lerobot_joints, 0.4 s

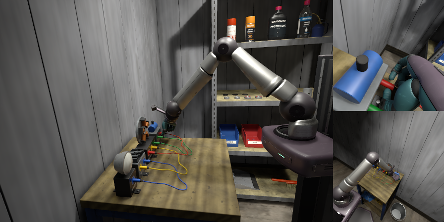R joints 33 50 7 88 103 -34 -39, 571 -363 41, 35 -6 -93, -18 -98 -1, 9, tips 17 30 106, 18 65 108, 7 43 74, -10 41 62, -22 40 58. Torso joints 699. Base. Camera 569 699 498, -3 -96 -29, -100 5 -7
{"j1.pos": 33.1, "j2.pos": 50.2, "j3.pos": 7.2, "j4.pos": 88.0, "j5.pos": 103.2, "j6.pos": -34.3, "j7.pos": -38.7, "grip.pos": 9, "thumb_x.pos": 17.5, "thumb_y.pos": 30.0, "thumb_z.pos": 106.0, "index_x.pos": 17.5, "index_y.pos": 64.9, "index_z.pos": 107.6, "middle_x.pos": 6.5, "middle_y.pos": 43.3, "middle_z.pos": 73.8, "ring_x.pos": -10.0, "ring_y.pos": 41.0, "ring_z.pos": 62.5, "little_x.pos": -22.0, "little_y.pos": 39.8, "little_z.pos": 57.7, "t1.pos": 699.5, "forward.pos": 0.0, "left.pos": 0.0, "turn_left.pos": 0.0}

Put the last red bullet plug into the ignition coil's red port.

{"j1.pos": 34.9, "j2.pos": 42.0, "j3.pos": 8.0, "j4.pos": 95.3, "j5.pos": 104.3, "j6.pos": -34.2, "j7.pos": -40.4, "grip.pos": 16, "thumb_x.pos": 17.5, "thumb_y.pos": 25.2, "thumb_z.pos": 106.9, "index_x.pos": 17.5, "index_y.pos": 68.0, "index_z.pos": 107.6, "middle_x.pos": 6.5, "middle_y.pos": 43.6, "middle_z.pos": 73.4, "ring_x.pos": -10.0, "ring_y.pos": 41.0, "ring_z.pos": 65.1, "little_x.pos": -21.6, "little_y.pos": 39.6, "little_z.pos": 58.3, "t1.pos": 699.5, "forward.pos": 0.1, "left.pos": 0.0, "turn_left.pos": 0.0}
